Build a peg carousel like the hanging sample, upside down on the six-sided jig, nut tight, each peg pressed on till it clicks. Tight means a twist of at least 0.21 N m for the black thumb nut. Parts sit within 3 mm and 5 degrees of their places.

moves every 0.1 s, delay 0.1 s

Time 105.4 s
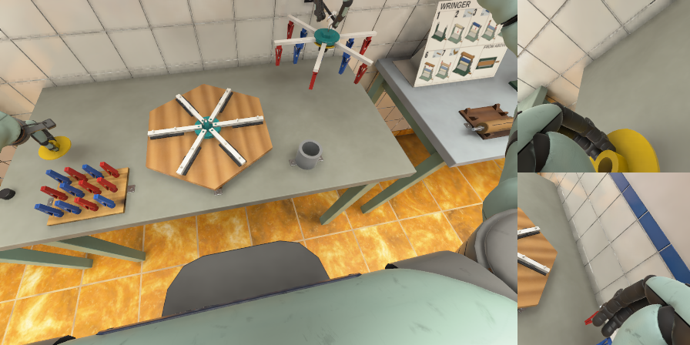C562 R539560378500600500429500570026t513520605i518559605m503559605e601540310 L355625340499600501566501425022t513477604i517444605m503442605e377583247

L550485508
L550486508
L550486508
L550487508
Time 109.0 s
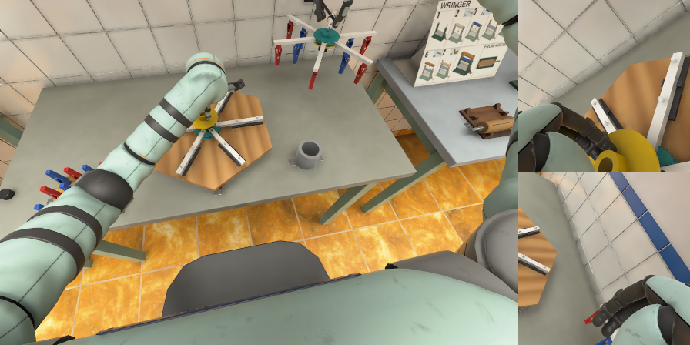C562 R539560378500600500429500570026t513520605i518559605m503559605e601539309 L462613358500600500566500425022t513478604i518444605m503442605e430590286

L500505500
L499507499
L499508498
L499507498
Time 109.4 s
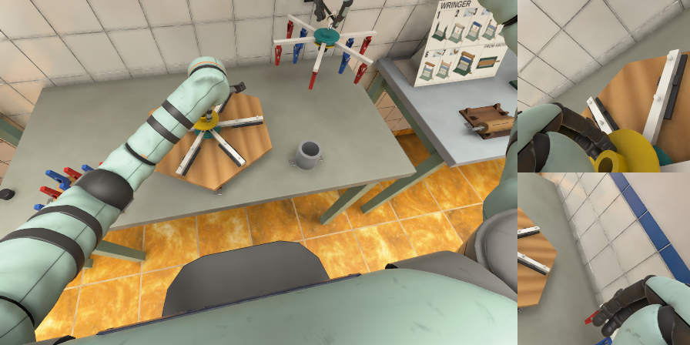C562 R539560378500600500429500570026t513520605i518559605m503559605e600539309 L462616359500600500566500425022t513478604i518444605m503442605e430591286

L499507498
L499507499
L499507499
L499506498
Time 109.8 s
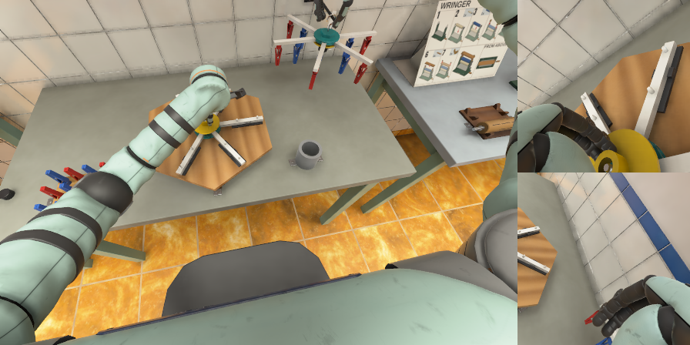C562 R539560378500600500429500570026t513520605i518559605m503559605e601539309 L462620359500600500566500425022t513478604i518444605m503442605e429592285

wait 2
Lt501492498
Lt500497499i500502499m500502499
L499498499t500501500i500499500m500499500
Lt500501500i500498500
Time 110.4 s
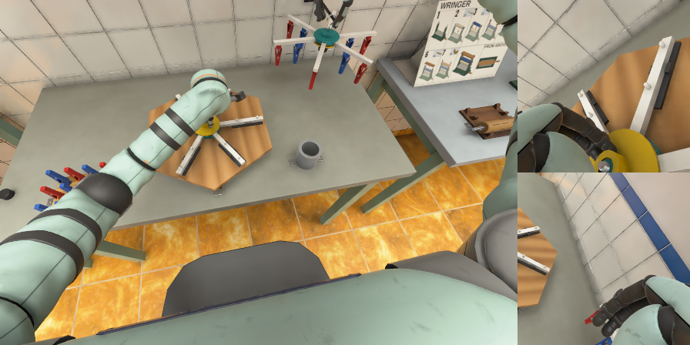C562 R539560378500600500429500570026t513520605i518559605m503559605e601539309 L462621359500600500566500425023t513479604i519444605m503442605e429592285

Lt500501500i500498500m500498500
Lt500502500i500497500m500497500
Lt500504500i500496500m500496500
Lm500498500
Li500497500m500499500
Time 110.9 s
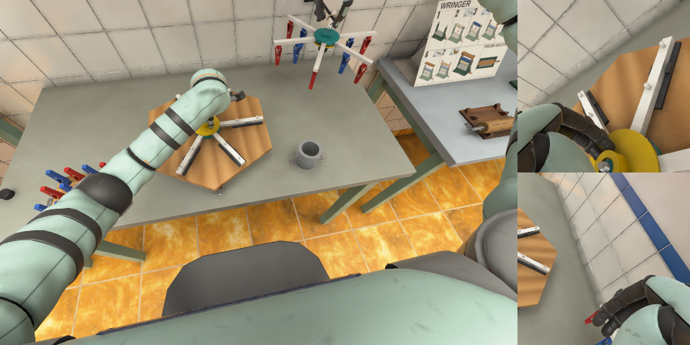C562 R539560378500600500429500570026t513520605i518559605m503559605e601539309 L462621359500600500566500425031t513483604i519439605m503438605e429592285

L499497498t500502500i499497500m500498500
L496489497t500506500i499494500m500494500e497496502
L489481495500499500500m500495500e493496501
L474481490500497500500e485502495
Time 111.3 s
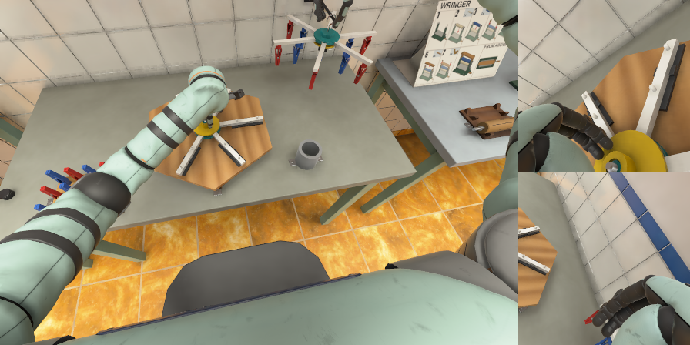C562 R539560378500600500429500570026t513520605i518559605m503559605e600539309 L460617358500600500566500425041t513487604i518434605m503433605e427592285

L458485485500495500500e476508488
L450489482500495500500e471509483
L448493481500495500500e470508481
L448496481500495500500e470506480
